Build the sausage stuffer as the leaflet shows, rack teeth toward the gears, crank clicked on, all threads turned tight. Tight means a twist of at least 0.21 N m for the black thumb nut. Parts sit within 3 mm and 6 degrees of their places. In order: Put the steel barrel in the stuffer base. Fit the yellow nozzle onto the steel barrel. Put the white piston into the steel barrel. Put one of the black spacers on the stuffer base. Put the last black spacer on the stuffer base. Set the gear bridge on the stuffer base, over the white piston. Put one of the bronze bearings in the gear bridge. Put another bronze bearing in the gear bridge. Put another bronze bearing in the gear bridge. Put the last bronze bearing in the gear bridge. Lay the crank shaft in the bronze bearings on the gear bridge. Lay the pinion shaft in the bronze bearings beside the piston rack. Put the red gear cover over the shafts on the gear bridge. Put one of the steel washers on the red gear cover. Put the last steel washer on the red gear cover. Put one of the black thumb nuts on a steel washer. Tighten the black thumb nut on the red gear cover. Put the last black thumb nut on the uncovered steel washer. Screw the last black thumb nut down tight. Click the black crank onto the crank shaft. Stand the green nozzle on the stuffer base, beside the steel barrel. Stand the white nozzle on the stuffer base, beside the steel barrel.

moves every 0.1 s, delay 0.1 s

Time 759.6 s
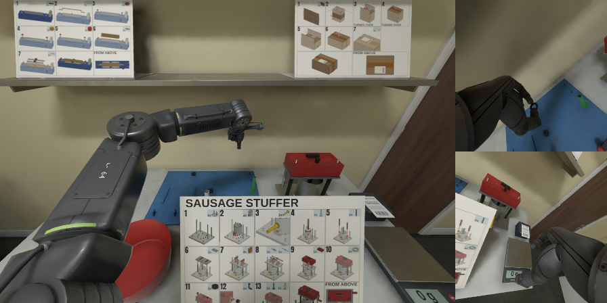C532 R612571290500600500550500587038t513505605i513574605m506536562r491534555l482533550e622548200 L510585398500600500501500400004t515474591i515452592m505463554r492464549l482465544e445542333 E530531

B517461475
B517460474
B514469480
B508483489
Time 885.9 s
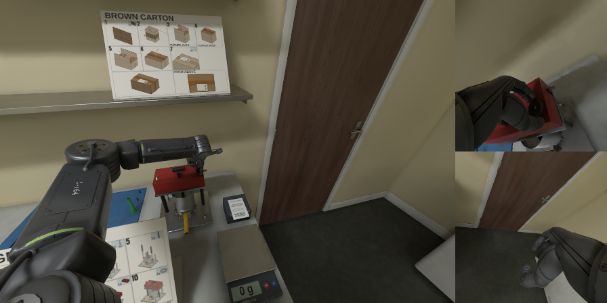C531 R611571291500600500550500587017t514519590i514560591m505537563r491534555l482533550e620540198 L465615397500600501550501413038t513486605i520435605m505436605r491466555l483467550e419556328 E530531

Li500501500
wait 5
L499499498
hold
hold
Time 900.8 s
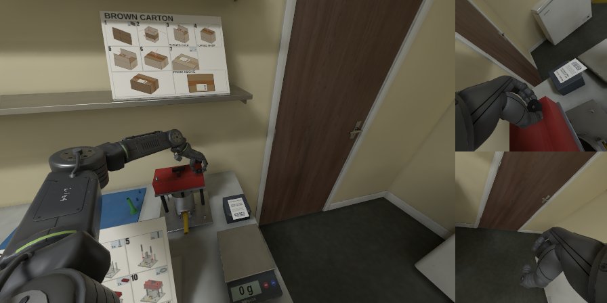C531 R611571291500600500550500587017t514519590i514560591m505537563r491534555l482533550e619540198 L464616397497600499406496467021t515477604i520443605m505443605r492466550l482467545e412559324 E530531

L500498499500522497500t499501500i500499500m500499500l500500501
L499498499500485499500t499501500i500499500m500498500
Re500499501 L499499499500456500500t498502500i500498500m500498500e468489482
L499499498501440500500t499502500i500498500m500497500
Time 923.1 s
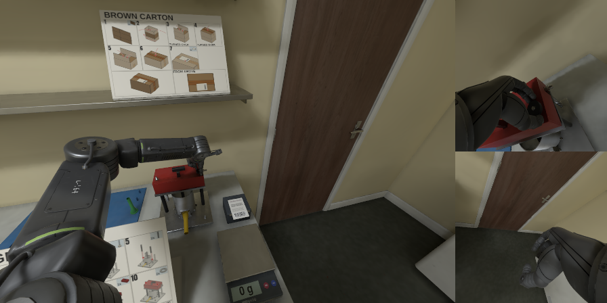C532 R611571291500600500550500587017t514519590i514560591m505537563r491534555l482533550e619540198 L465617397500600500548500412030t513482604i520440605m506440605r491466555l482467550e419554328 E530531

L498500498500535501500t499497500
L499500499500556500500t499499500e468503481
L499500498500568500500t500494498m500501499
L499499498500571500500t500487497i499505499m500504498r500500498l501500498
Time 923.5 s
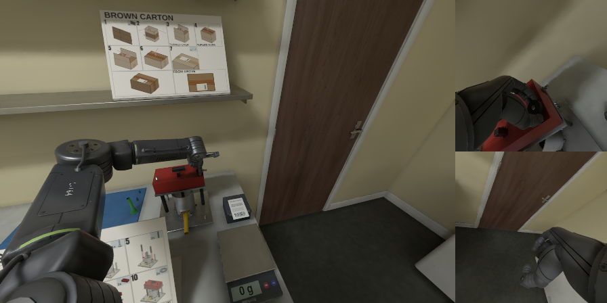C532 R611571291500600500550500587017t514519590i514560591m505537563r491534555l482533550e619540198 L465617397499600499522499402025t513481605i520444605m506444605r491466555l482467550e414555325 E530531

L498499498500570499500t501483495i499507498m499507497
L498499500501567499500t500485496i499509497r500500498
L498498501501566498500i498511497m500510497r500500498l501500498
L498498501501567498500r500500498
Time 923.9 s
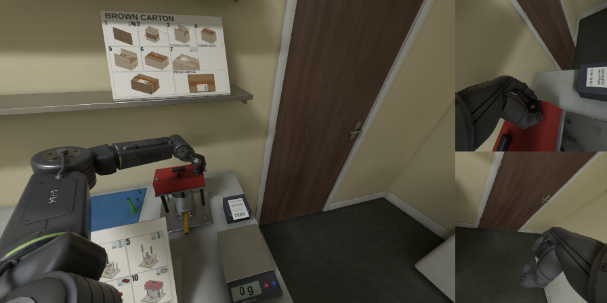C531 R612572291500600500550500587017t514519590i514560591m505537563r491534555l482533550e620540198 L465617397498600497447497415021t514477604i520443605m505443605r491466553l482467548e408557321 E530531

L499498500501570497500t499486496r500500498l500500498
L500498500501569496500t498486496r500500498l500500498
L500498499501552496500e542509524
Lt497486496i499511497r500500498l500500498
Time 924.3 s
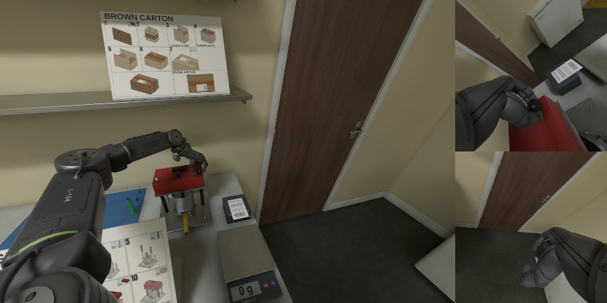C531 R611572291500600500550500587017t514519590i514560591m505537563r491534555l482533550e619540198 L464617397497600499404497474022t515477604i520443605m506443605r492466551l482467546e415561326 E530531

L500498499
hold
L500498499500502500500t497485496i498510497r500499499l500499499
hold
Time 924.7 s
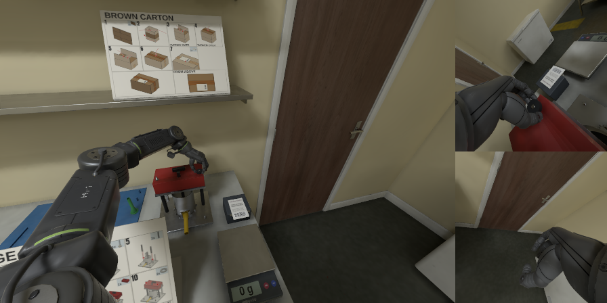C532 R611571291500600500550500587017t514519590i514560591m505537563r491534555l482533550e619540198 L465617397500600500400500499021t514478604i520444605m506443605r492466549l482467544e422562329 E530531

hold
hold
L499498499t499492498i499505499m500504499
L499498499500495500500t500499500i501500500m500500501
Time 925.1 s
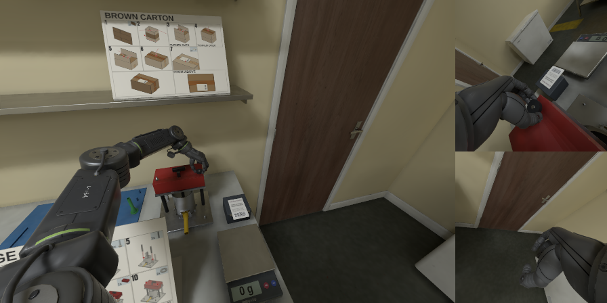C531 R611571291500600500550500587017t514519590i514560591m505537563r491534555l482533550e620540198 L465617397499600500400499500022t514478604i520444605m506443605r492466548l482466543e422562330 E530531

L499498499500476500500t500501500i500499500m500499500
L499499499500454501500t500502500i500498500m500499500
L499499498501440500500t500502500i499498500m500498499
L499499497502435499500t500503500i499498500m500498500e466486477
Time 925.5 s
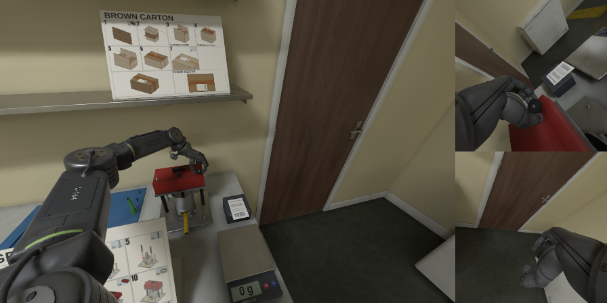C532 R611572291500600500550500587017t514519590i514560591m505537563r491534555l482533550e619540198 L465617397497600499404497471026t514480604i521441606m506441606r492466548l482466543e417561327 E530531

L501499497502435498500t499508500i499492499m500492499r500500502l500500502
L502499498502435498500t499507500i499492499m499492499r500502503l500501503
L502498499502434498500i499493499r500501505l501502503
L502497500503431499500i500498500m500499500l501501504
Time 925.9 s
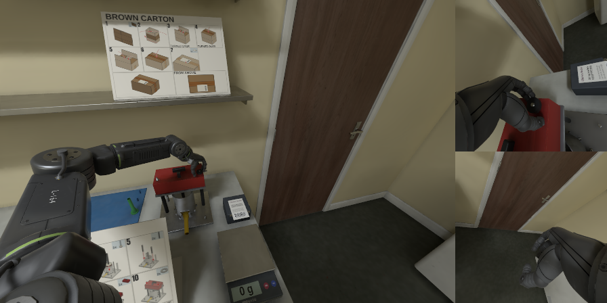C531 R612572291500600500550500587017t514519590i514560591m505537563r491534555l482533550e620541198 L465618397498600498448497415041t513487604i520433605m505433605r492467551l482467545e408557321 E530531

L502496501504428499500t500497500m500500501r500499504l500500504e524491516
L501497501504426500500t500492499i500504500m500502500r500499502e537490523
L501497500503435501500t500498500i500502500m500501500r500500502
L500497500502457501500t500499500m500501500
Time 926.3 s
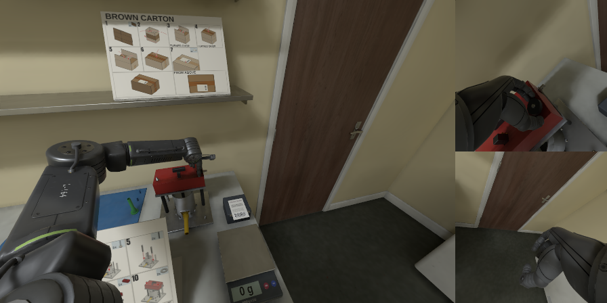C531 R612572291500600500550500587017t514519590i514560591m505537563r491534555l482533550e620540198 L465618397501600499524499403037t513483604i519433605m505433605r492466555l482467550e413555324 E530531

Lt500494499i500504500m500504499r500500499l501500499
Lt500501500i500503500m500503500r499500500l501500500
L499499498500497501500t500496500i500503500m500503500r500500499
Lt500504501i500500501m500500501r500500501l500500501
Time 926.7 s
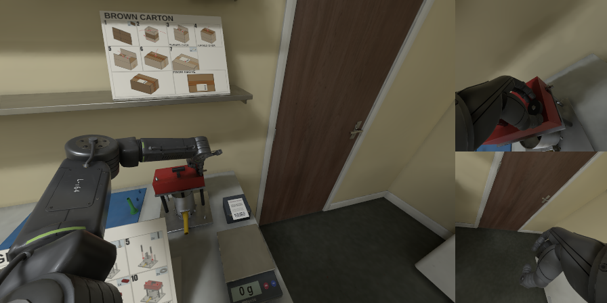C532 R611572291500600500550500587017t514519590i514560591m505537563r491534555l482533550e619540198 L465617397500600500549500413033t513482604i519437605m505436605r491466555l482467549e420553328 E530531

hold
Lt500499500i500502500m500502500
L500500499500501500500t500495500i500506500m500505500
Li500506500m500505500
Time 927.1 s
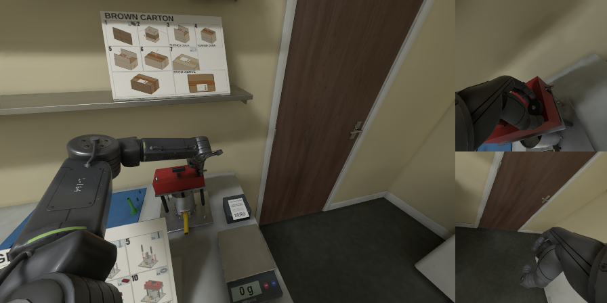C532 R611572291500600500550500587017t514519590i514560591m505537563r491534555l482533550e620540198 L465617397500600500550500413033t513483605i519438606m505437605r492466556l482467550e420553328 E530531

Lt500495500i500506500m500505500
L499499499500501500500t500501500i500506500m500505500
L499499499500502500500i500502500m500505500
L499499499500503500500t500494499i500504499m500502499
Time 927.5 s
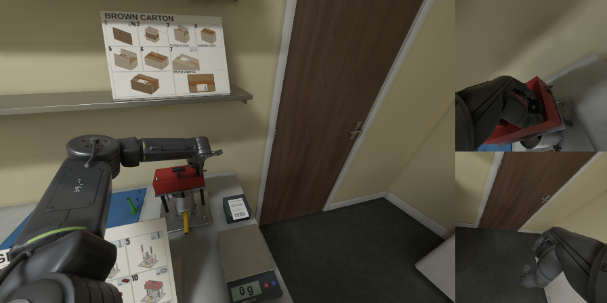C531 R611572291500600500550500587017t514519590i514560591m505537563r491534555l482533550e620540198 L465617397500600500549500413025t513481605i520443606m505443606r492466556l482467550e420553328 E530531

L500499498500512500500t501479494i499509497m500506497r500500498l500500498
L500499498500522500500t502472491i498513496m500509496
L499499498500531500500m500510496r500500497l501500498
L499499499500535500500t501473490i498514495m499512495l501500498
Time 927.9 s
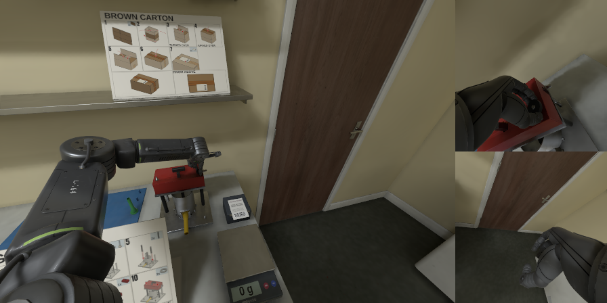C532 R611572291500600500550500587017t514519590i514560591m505537563r491534555l482533550e619540198 L465617397499600500536500407021t514478604i520444606m505444605r492466554l482467549e418554327 E530531

L499499499500537500500t502471488i498516494m499514494r500500498
L499499499500537500500t502468485i498518493m499515493r500500498l500500498
L499499499500537499500r500500498l500500498e485500489
L498499499500537499500r500500498
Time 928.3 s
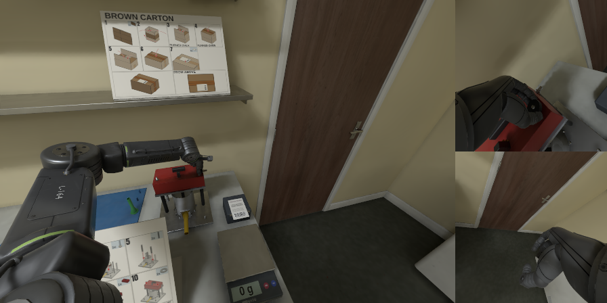C531 R611572291500600500550500587017t514519590i514560591m505537563r491534555l482533550e620540198 L465617397499600499496499400020t514477604i520445605m504444605r492467552l482467546e411555323 E530531

L499499499500537499500r500500498l500500498
L499499499500537500500
L499499499501537500500
L499499499501537499500t501469486r500499498l500499499
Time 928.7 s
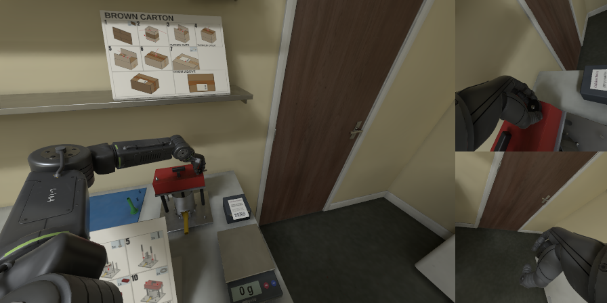C531 R611571291500600500550500587017t514519590i514560591m505537563r491534555l482533550e620540198 L465617397499600499456499410020t514477604i520444605m504444605r492467549l482467544e408555320 E530531

L499499499500537499500
L499499499500537499500
L499499499500538500500
L499499499500538499500
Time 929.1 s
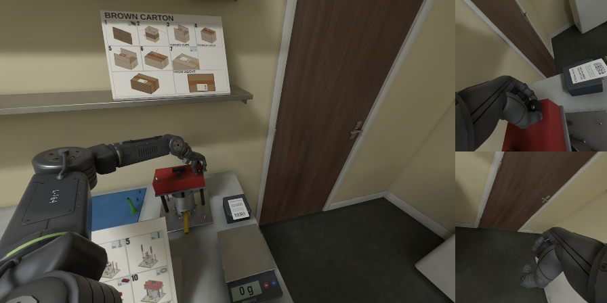C531 R611571291500600500550500587017t514519590i514560591m505537563r491534555l482533550e620540198 L465617397499600500424499435020t514477604i520444605m504444605r492466548l482466543e408557321 E530531

L499499499500538499500t500469486r499499499l500499499
L500498499500538499500
L500498499500538499500e530505517
L500498499500536499500
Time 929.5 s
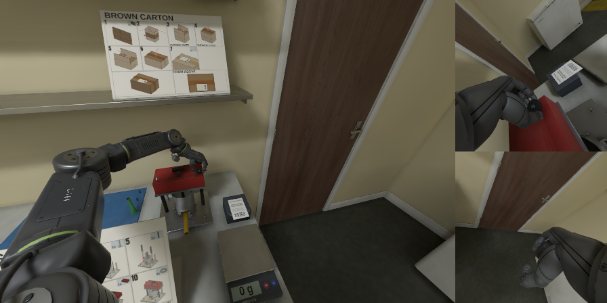C532 R611571291500600500550500587017t514519590i514560591m505537563r491534555l482533550e620540198 L465617397499600500404499471020t516477604i520444605m504445604r491465547l482465543e413560324 E530531

L500498498500527499500
hold
L500498497500507500500t495469486i498519493m501513494r500499500
hold
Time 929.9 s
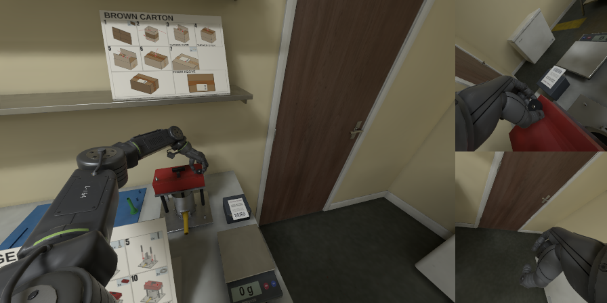C532 R611572291500600500550500587017t514519590i514560591m505537563r491534555l482533550e619540197 L465617397500600500400500498020t518477604i520444605m503446604r491465547l482465543e421562328 E530531

hold
Lt493469486
Lt495482494i498511497m501507497
Lt500498500i500501500m500501500
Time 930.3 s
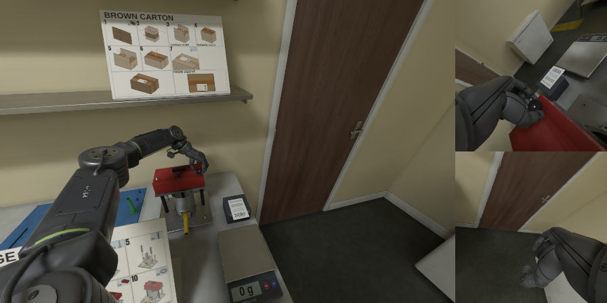C532 R611572291500600500550500587017t514519590i514560591m505537563r491534555l482533550e620540197 L465617397500600500400500500020t517477604i521444605m504445604r491464547l482465543e422562329 E530531

Lt500501500i500499500m500499500
Lt500501500i500499500
Lt500501500i500498500m500498500
L500499498t500502500i500498500m500498500
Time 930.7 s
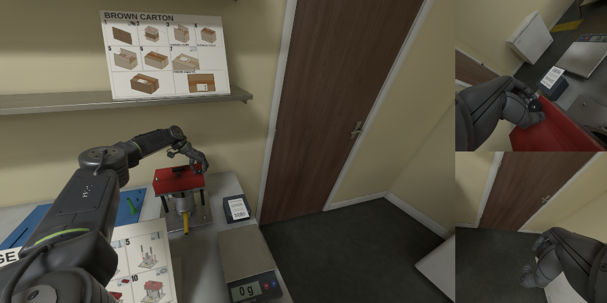C532 R611572291500600500550500587017t514519590i514560591m505537563r491534555l482533550e620540197 L465617397500600500400500500025t518480605i521442606m504443605r491464547l482465543e422562329 E530531

Lt498507500i500494500m500493500r500500501l500500501
Lt497506500m501492500r500501503l500502504
Lt496503500i499497500m501495500r500503504l500501503
Lm501499500r500501505l501501505
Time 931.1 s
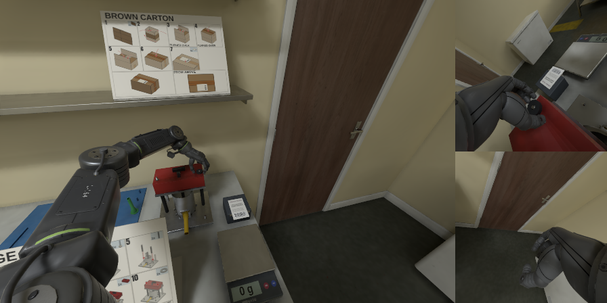C532 R611572291500600500550500587017t514519590i514560591m505537563r491534555l482533550e620540198 L465617397500600500400500500037t516485605i521436606m505436605r491465549l481466545e422562329 E530531

Lt498500500
Lr500500503l501501503
Lt499500500r500500502
Lr500500502l500500501
Ll500500501
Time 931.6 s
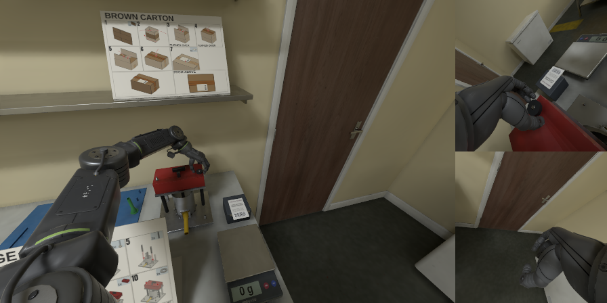C532 R611572291500600500550500587017t514519590i514560591m505537563r491534555l482533550e620540198 L465617397500600500400500500037t513485605i520436606m505436605r491466555l482467549e422562329 E530531

Lr500500501
Lt500502500i500498500m500498501
Lt500503500i500497500
L500499499500497500500m500498500
L499499499500478501500
L499500499501456501500
Re500499501 L499499498501440500500e459486475
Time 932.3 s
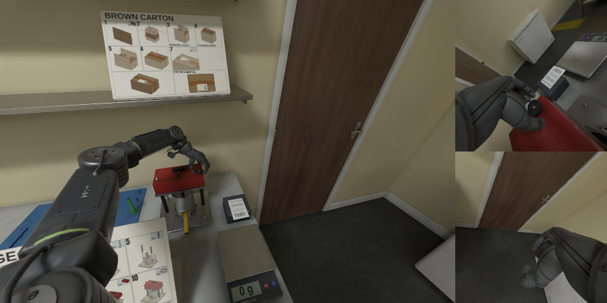C532 R611572291500600500550500587017t514519590i514560591m505537563r491534555l482533550e620540198 L465617397499600500400499494042t513488605i520434606m505434605r492466555l482467550e421561329 E530531

L500498497502435499500
L501498497502435498500
L503498497502436498500
L504498498502435498500e499494499
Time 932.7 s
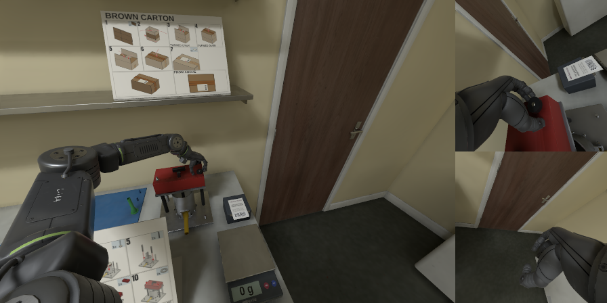C531 R612572291500600500550500587017t514519590i514560591m505537563r491534555l482533550e620540198 L464618397497600499426497432042t513488605i520434606m505433605r492466555l482467550e409557322 E530531

L503497500503432499500e510496507
L501497501503428499500t500498500i500501500m500501500
L500497501504426500500t500488498i500506499m500505499r500500499l500500499
L500497501503433501500t501476494i499512497m500511497r500500497l501500498
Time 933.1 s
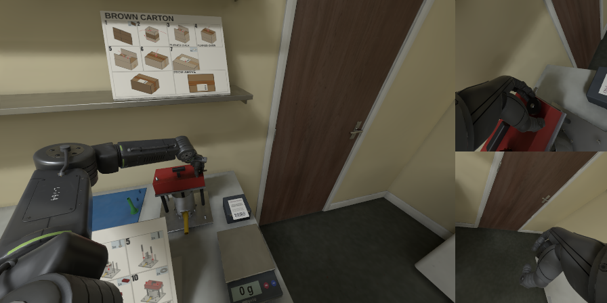C531 R612572291500600500550500587017t514519590i514560591m505537563r491534555l482533550e620540198 L465617396499600497491497400042t513488605i520433606m505434605r492466555l482467550e410555322 E530531

L500498500503455502500t499500500i500501500m500501500r500500501l501500500
L500498499502476502500t500507501r500500501l500500501
Lt501508501
Lt501504501
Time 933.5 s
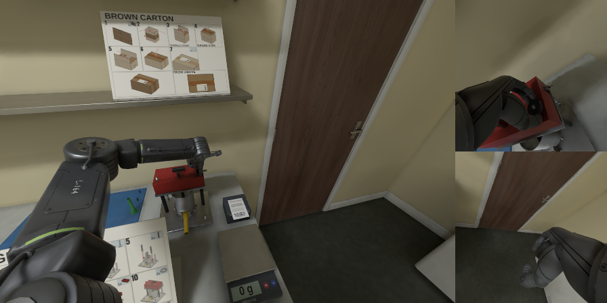C531 R611572291500600500550500587017t514519590i514560591m505537563r491534555l482533550e619540198 L465617397500600500547500412032t512482604i520438605m505438605r492466555l482467550e419555328 E530531

Lt500501500
Lt500497500i500502500m500501500
Lt500494500i500506500m500504500
L500500499500501500500
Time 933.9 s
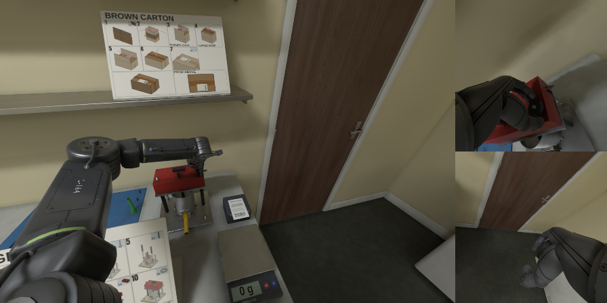C531 R611572291500600500550500587017t514519590i514560591m505537563r491534555l482533550e620540198 L465617397499600501550501413036t512485604i520437606m505436605r492466555l482467550e420555328 E530531

Lt500495500i500506500m500504500
Lt500496500i500506500m500504500
L499499499500502500500t500496500i500501500m500504501
L500499499500503500500t500501500m500504500
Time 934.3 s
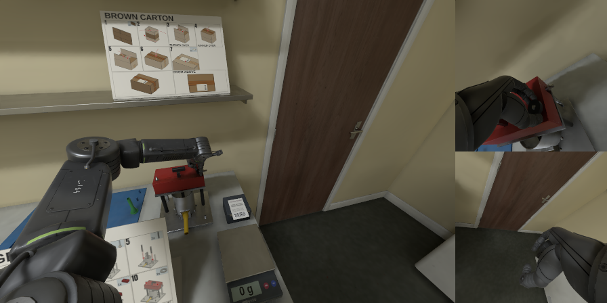C532 R611572291500600500550500587017t514519590i514560591m505537563r491534555l482533550e620540198 L465617397499600501549501413025t513480605i520442606m505441605r492466555l482467550e420555328 E530531

L500499499500511500500t500495499i499505499m500501499e495497497
L500499499499521500500t501483495i499512497m500507497r500500498l501500498
L499499498499530500500t502474491i498516495m500510495
L499499498500534500500t502474490m500511495r500500497
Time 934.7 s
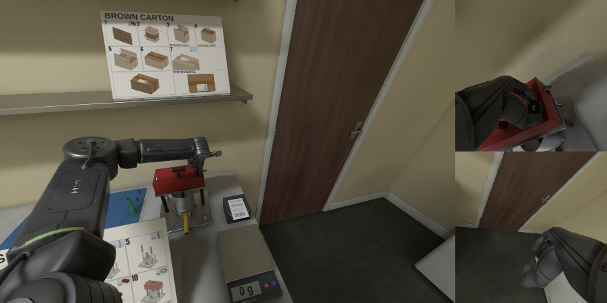C532 R611572291500600500550500587017t514519590i514560591m505537563r491534555l482533550e619540198 L465617397499600500540501408023t513479605i520444606m505443605r492466555l482467550e418554327 E530531

L499499498500536499500t501472489i498516495m499511496l501500498
L499499499500537499500t499470487i498518494m499512495r500500498
L500499499500538499500t497469486i497519493m500512495r500500498l500500498
L500499499500537500500t494470486r500500498l500500498
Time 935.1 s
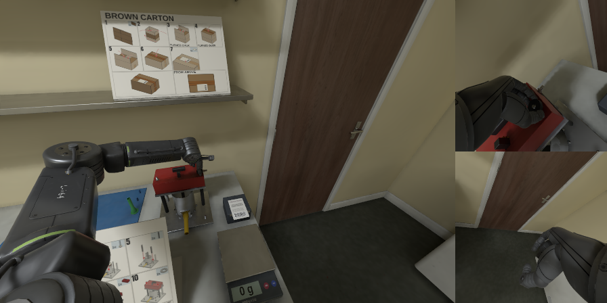C532 R612572291500600500550500587017t514519590i514560591m505537563r491534555l482533550e620540198 L465617397499600500502500400019t519477604i521444606m504446604r492466552l483467547e411556323 E530531

L501499499500531500500r500500498
L501498498501524500500t490470487r500500498l500500498
L501498498501518499500
L500499498500496500500t487470486i500521492r500499498l500499499
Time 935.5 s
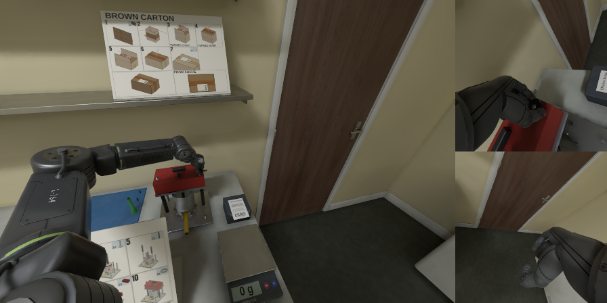C532 R612572291500600500550500587017t514519590i514560591m505537563r491534555l482533550e620540198 L465617397499600500468499405018t523476604i518444606m504447604r492466550l482467545e408557320 E530531

hold
Lt486470486i499520492l500499499
hold
Lt485470485i496518493m500510496r500499499l500499499
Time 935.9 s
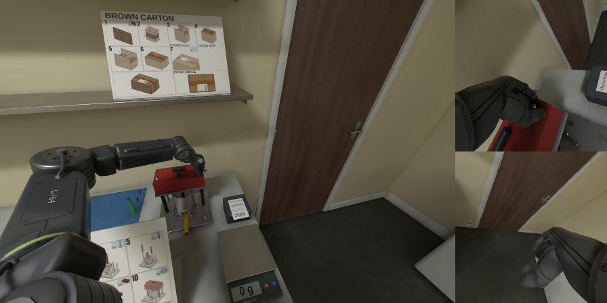C532 R612572291500600500550500587017t514519590i514560591m505537563r491534555l482533550e620540198 L465617397499600500471499404018t521476604i522444606m505447604r492466548l482466544e408557320 E530531

Lt490479492i497512496m500507497
Lt497495499i500503499m500502499r500500501l500500501
L500499499t501501500i501500500m501500500r500501501l500501501
Lt500501500i501499500m501499500
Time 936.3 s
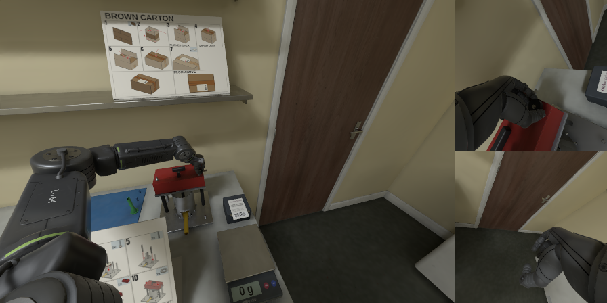C531 R612572291500600500550500587017t514519590i514560591m505537563r491534555l482533550e620540198 L465617397499600500472499404020t521477604i521443606m504446604r492465548l482466543e408557321 E530531

Lt499502500i500499500m500498500
Lt499502500i500498500m500497500
Lt496507500i500494500m500492500r500500501l501500501
Lt493508500i499494499m501490500r500501502l500500502
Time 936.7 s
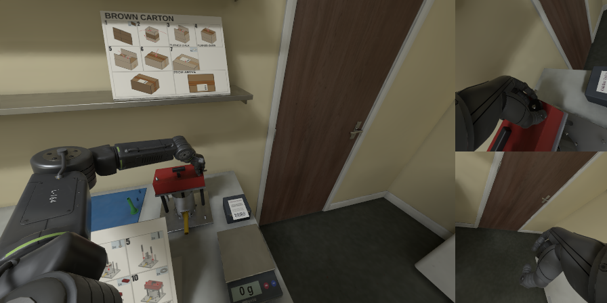C531 R612572291500600500550500587017t514519590i514560591m505537563r491534555l482533550e620540198 L465617397499600500471499404025t522480604i522441606m504443604r492466548l482466544e408557321 E530531

Lt493505501i499496500m501494501r500500505l500501503
Li499499500m501499501r500500503
Lt497499500i499500500r500501503l501501503
Lr500500502
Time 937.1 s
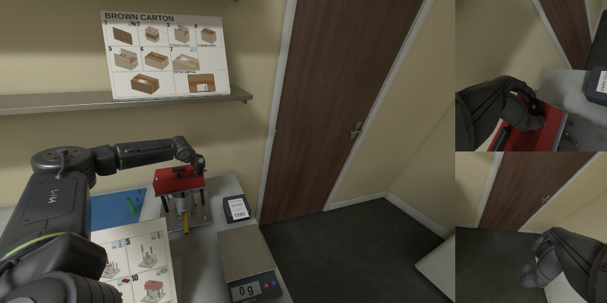C531 R612572291500600500550500587017t514519590i514560591m505537563r491534555l482533550e620540198 L465617397499600500471499404037t514486605i521436605m505436605r492467553l482467547e408557321 E530531

hold
Lt499500500r500500501l500500501
Lr500500501l500500501
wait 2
L500487499
L500471499
L499467498
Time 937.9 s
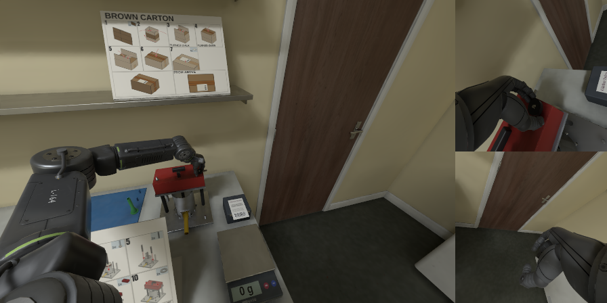C532 R612572291500600500550500587017t514519590i514560591m505537563r491534555l482533550e620540198 L465617397499600500471499404036t513485604i520436605m506436605r492467555l482468549e408557321 E530531

L499477498
hold
hold
hold
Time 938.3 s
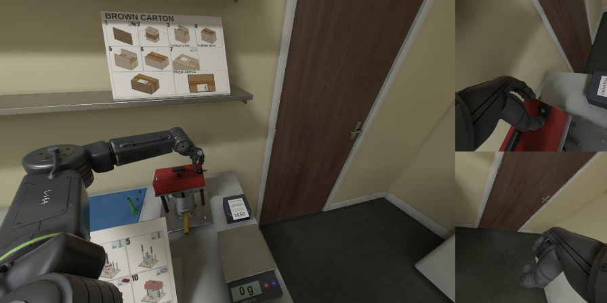C531 R612572291500600500550500587017t514519590i514560591m505537563r491534555l482533550e620540198 L465609397499600500471499404036t513485604i520436605m506436605r492467555l482468550e407555320 E530531

hold
Lt500501500i500498500m500501499
Lt500508501i498491501m499512493
Lt500517501i496482501m499521480
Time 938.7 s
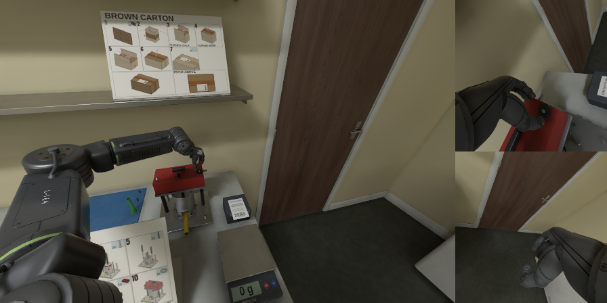C532 R612572291500600500550500587017t514519590i514560591m505537563r491534555l482533550e620540198 L465609397499600500471499404037t513486605i520435605m505438604r492467555l482468550e407555320 E530531

Lt500522499i495479499m500524467
Lt500517498i495485497m500513468
Lt500510498i498493498m500504480
Li498497499m501501491
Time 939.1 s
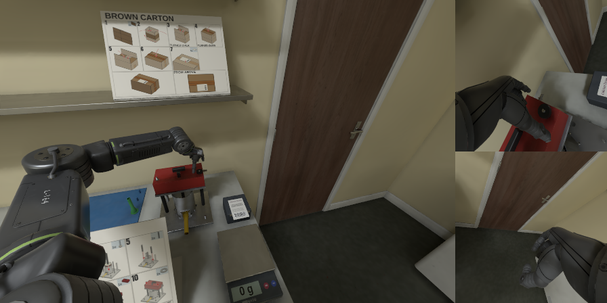C531 R612572291500600500550500587017t514519590i514560591m505537563r491534555l482533550e620540198 L465609397499600500471499404058t513508604i514413604m505462568r492467555l482468550e407555320 E530531

Lm500501496
Lt500498500i499501500
L500489499t500493501i499506501
L500474499t500490498i499511497
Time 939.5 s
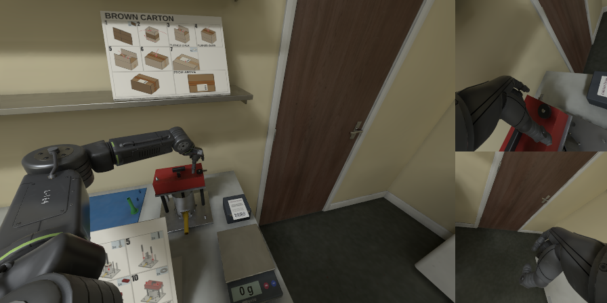C531 R612572291500600500550500587017t514519590i514560591m505537563r491534555l482533550e620540198 L465608397499600500471499404059t513509603i513412604m505463563r492467555l482468550e407555320 E530531

L500461499t500488493i500515490
L500455498t500487487i500513487
L500464498t500489489i501509490
L500478498t499496499i500502500
